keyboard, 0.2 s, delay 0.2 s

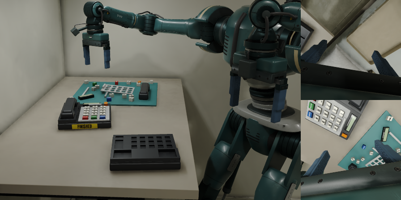R -210 297 1350, 2 100 -2, -75 3 67, 110. L 234 259 726, 0 100 0, 53 0 -85, 110. Base. Camera 497, 0 32 95, 100 -1 0

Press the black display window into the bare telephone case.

R> a6 f2 w32 i1 e10
